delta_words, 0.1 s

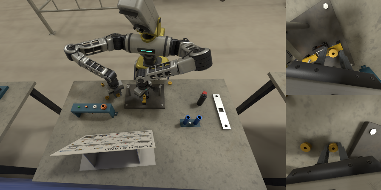R -236 785 516, 0 100 0, 89 0 46, 28. L -42 725 454, 0 100 0, -66 0 -76, 38. Base. Camera 800, -6 84 54, 100 7 0

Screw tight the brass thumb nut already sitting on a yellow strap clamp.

R right 0 tipaway 0 close 28 L right 0 cw 6 close 37 B500500500
